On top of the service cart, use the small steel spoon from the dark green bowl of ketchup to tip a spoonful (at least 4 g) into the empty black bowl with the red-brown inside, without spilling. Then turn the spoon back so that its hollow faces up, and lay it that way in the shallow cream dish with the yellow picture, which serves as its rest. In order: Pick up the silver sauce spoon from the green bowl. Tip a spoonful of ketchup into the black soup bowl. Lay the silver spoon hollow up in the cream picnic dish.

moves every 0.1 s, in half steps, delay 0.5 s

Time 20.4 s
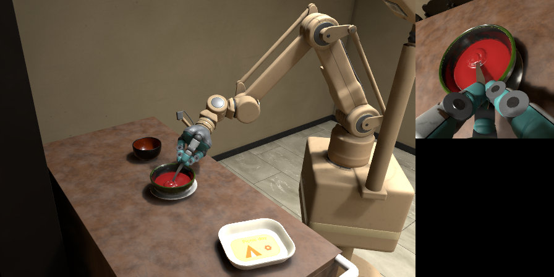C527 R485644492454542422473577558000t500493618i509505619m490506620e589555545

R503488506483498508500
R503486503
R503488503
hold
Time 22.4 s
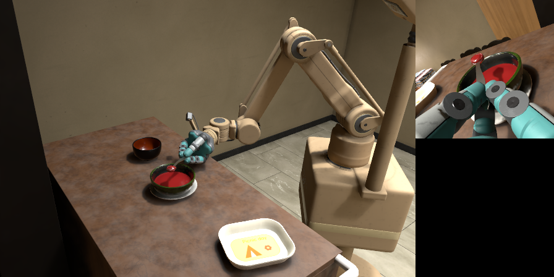C527 R486642495450498413456587523000t500493618i509505619m490506620e575567547

R493498515
R491498522
R488496528
R487496532
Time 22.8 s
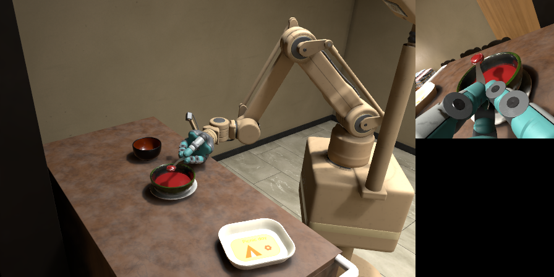C527 R486642496450498413456587523000t500493618i509505619m490506620e575567547

R481496541
R478496546
R475496552
R475496555
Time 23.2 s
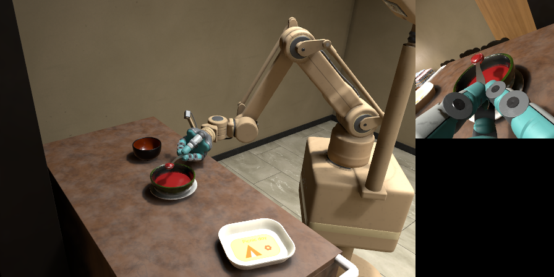C527 R485641499450498413456587523000t500493618i509505619m490506620e574567549

R473496559501502499500
R472498560
R472498560503500500500
R470500562
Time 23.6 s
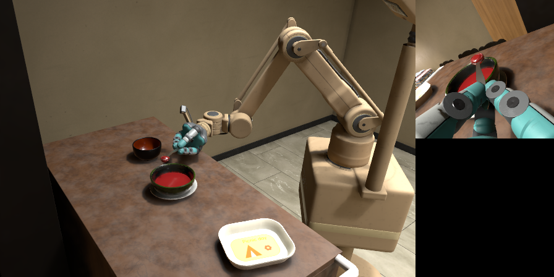C527 R480641509450498413456587523000t500493618i509505619m490506620e574568553

R472500560
R473500556501500499500
R476502550
R478502549
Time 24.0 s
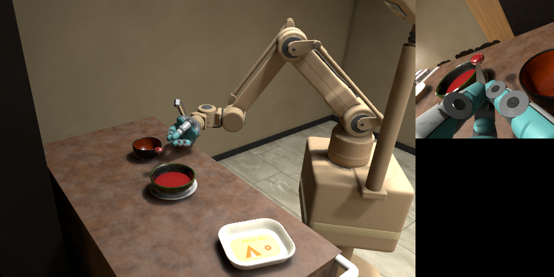C527 R475640520450499414457587524000t500493618i509505619m490506620e572570559

R481502543
R482502536
R487504529
R490502524
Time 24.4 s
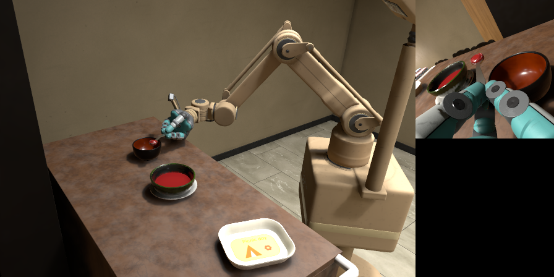C527 R468640534450501413457587526000t500493618i509505619m490506620e570573565

R493500515
R496500510
hold
R500500503t500519483i476486472m525485472
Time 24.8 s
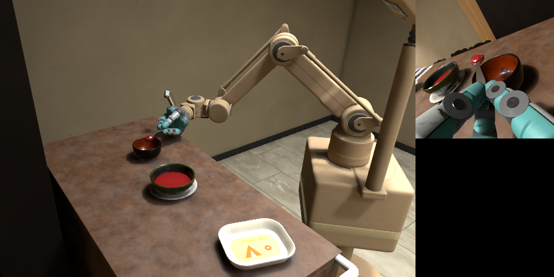C527 R464641543450501413457587526000t500493618i509505619m490506620e569576570

hold
hold
hold
R501496499508502511500
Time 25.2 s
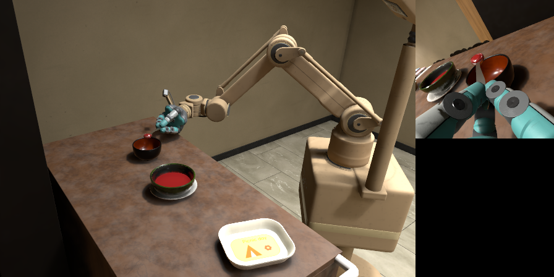C527 R463642546450501413457587526000t500493618i509505619m490506620e568578572

R501494499518502524500
R503492500527502540500
R503492500534502553500
R501492499541502566500
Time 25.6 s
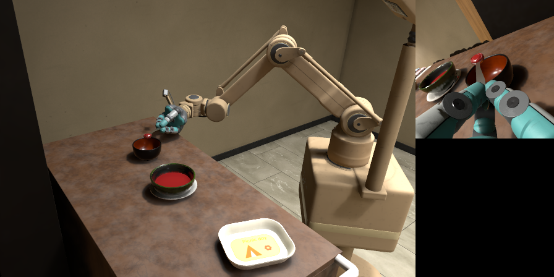C527 R463642547450501413457587526000t500493618i509505619m490506620e568578572

R501492499545500576500
R504492499549498583500
R504492499552496586500
R503494497552494586500
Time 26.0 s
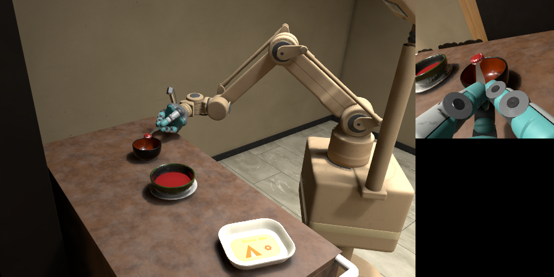C527 R463641547448503414440570539000t500493618i509505619m490506620e569576571

R503494497551494585500
R501496499546494583500
R503496500541492574500
R501498499533492563500
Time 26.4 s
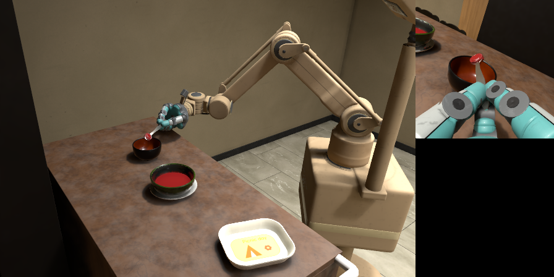C527 R463639546447503415416509553000t500493618i509505619m490506620e570575571

R501500499526494553500
R500500500519496540500
R501500501514496529500
R503500500510498519500
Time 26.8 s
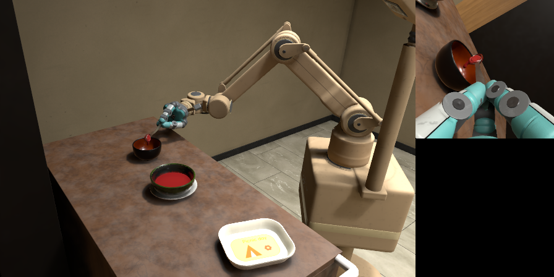C527 R464638546449502414430441540000t500493618i509505619m490506620e570575571

R501500499505500511500
R500498500505500509500
R500498500504498507500
R501500501504498507500
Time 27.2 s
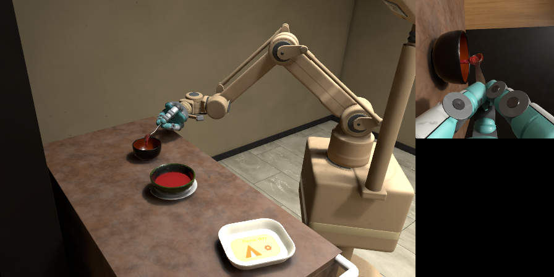C527 R464638546452500412455414524000t500493618i509505619m490506620e569576571

R500500500503500509500
R500498500503500509500
R500500500504498507500
hold
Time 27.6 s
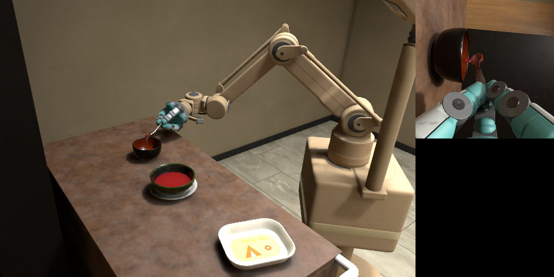C527 R464638546453500412463409519000t500493618i509505619m490506620e569576571

R501498501501500501500
R503498500
hold
hold
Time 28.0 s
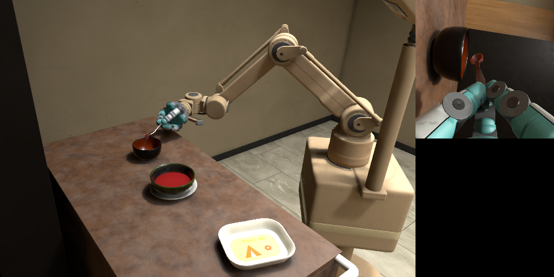C527 R464638546454500411469407517000t500493618i509505619m490506620e569577572

hold
hold
hold
hold
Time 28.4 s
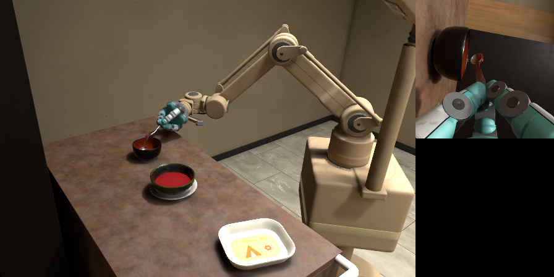C527 R464638546454500411470406515000t500493618i509505619m490506620e569577572

hold
hold
hold
hold
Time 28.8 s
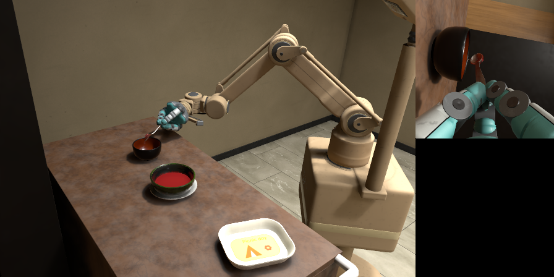C527 R464638546454500411470406515000t500493618i509505619m490506620e569577572

hold
hold
hold
hold
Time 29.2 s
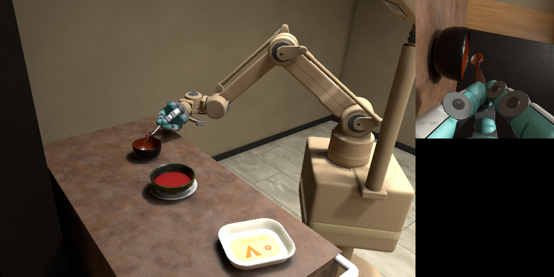C527 R464638546454500411470406515000t500493618i509505619m490506620e569577572

Ri475486471m525485473
hold
R500498500496502493500
R500498500489502480500
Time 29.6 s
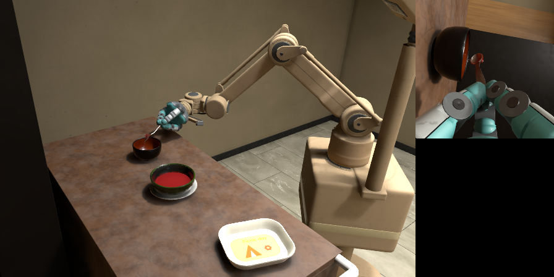C527 R464638546454500411470406515000t500493618i509505619m490506620e569577572

R500498500480504459500
R500496500470508437500
R500492500463510421500
R499492499458512410500
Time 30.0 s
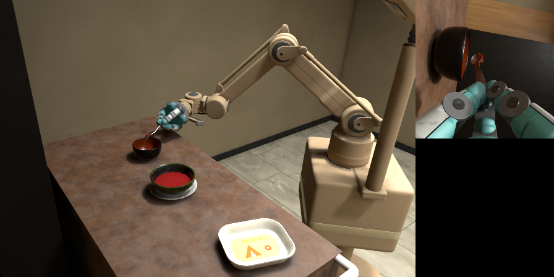C527 R464638546454500411470406515000t500493618i509505619m490506620e569577572

R497492500458512404500
R497492500455512401500
R499492501454514403500
R499492501454514403500
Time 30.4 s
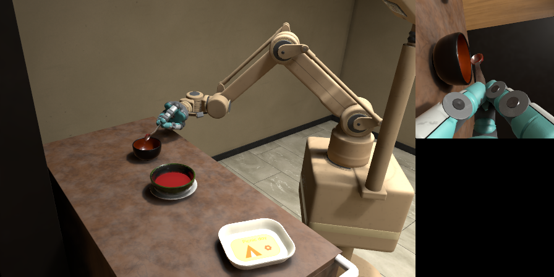C527 R464638546450502413439428533000t500493618i509505619m490506620e570575571

R499492501457514406500
R496492501461514413500
R503494494469510433500
R513496482484506466500
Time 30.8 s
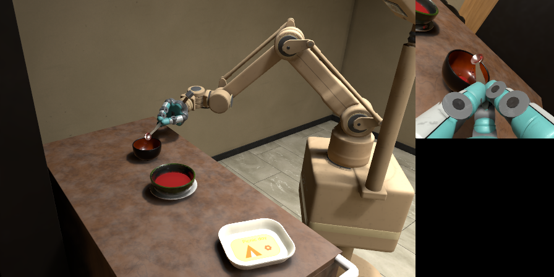C527 R463636546447511416415498553000t500493618i509505619m490506620e573571570

R531496460496500490500
R554494426
R569492401500496497500
R573492391503492494500
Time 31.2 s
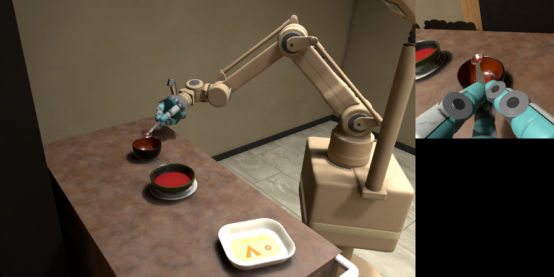C527 R463635546449520416443565550000t500493618i509505619m490506620e575568569

R572492393504490493500
R572494393503488492500
R570494391502486490500
R569494390503486489500
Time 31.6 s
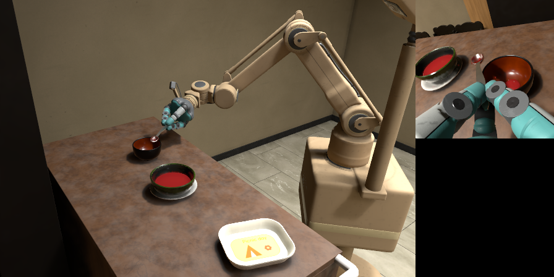C527 R469634537450521416450572548000t500493618i509505619m490506620e579564565

R569494390504486490500
R569496390504484490500
R567500391504484490500
R567502391504486490500
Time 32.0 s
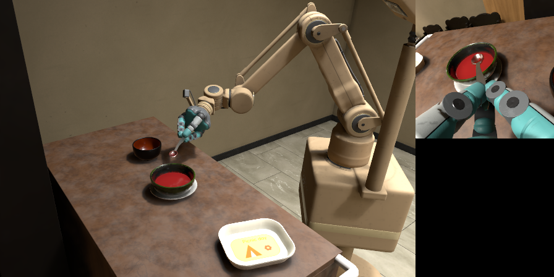C527 R487633510458526413451574545000t500493618i509505619m490506620e588556555

R567502391506488492500
R569504390506488492500i476486473m525485473
R569508393504490493500
R570510394503492494500
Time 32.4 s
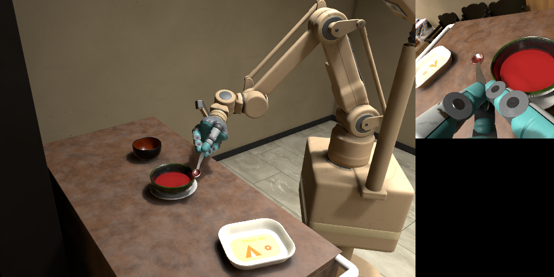C527 R501632486470531410452577543000t500493618i509505619m490506620e596551547

R567510400502494496500
R557510418
R541510441500498500500
R526512467
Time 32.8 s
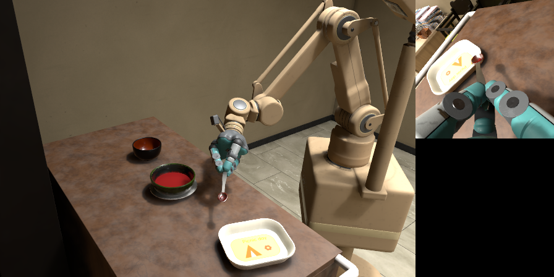C527 R516633461481537409453578542000t500493618i509505619m490506620e601550539

R510518485
R502526496
R500532500
R500530500
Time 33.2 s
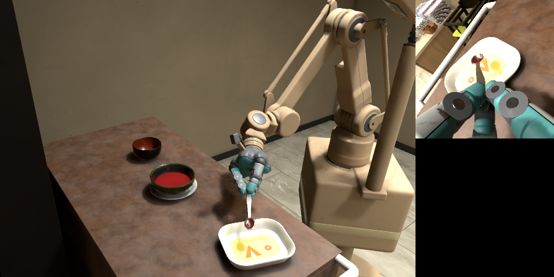C527 R528635443484539409454578541000t500493618i509505619m490506620e605550532

R500526500
R501522501
R501518501t499518484i476486472
R500512500
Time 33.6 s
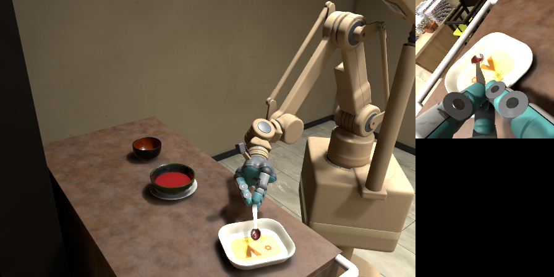C527 R532640438485538409453578541000t500493618i509505619m490506620e603551529

R500508500
R500504500
R500502500
hold
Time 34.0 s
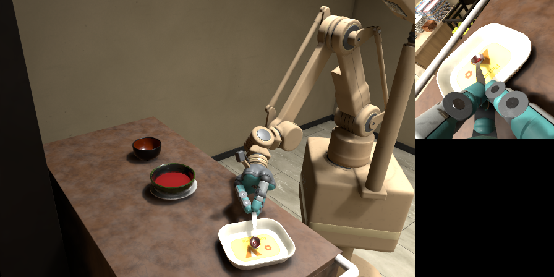C527 R532646438485538409453579541000t500493618i509505619m490506620e599554526

hold
Rt499518484i476486471m524485474
hold
hold
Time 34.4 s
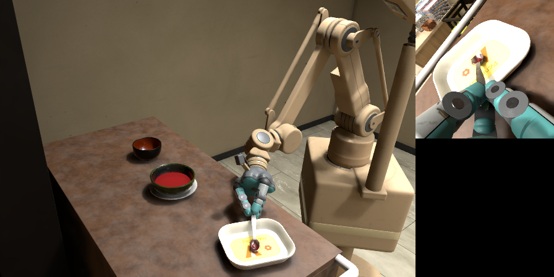C527 R532648438485538409453578541000t500493618i509505619m490506620e597555525

hold
hold
hold
hold
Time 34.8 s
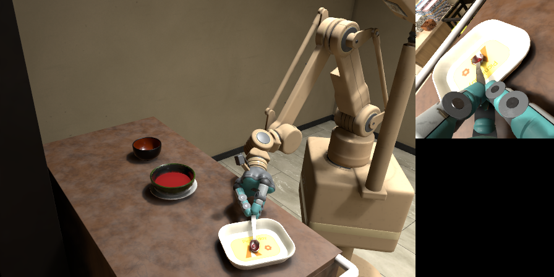C527 R532648438485538409453578541000t500492618i509505619m490506620e597555525

R501500501t500510493i486492487m514492489
Rt500500501i499500500m501500500
Ri501500499m499500500
Rt500499499i501501497
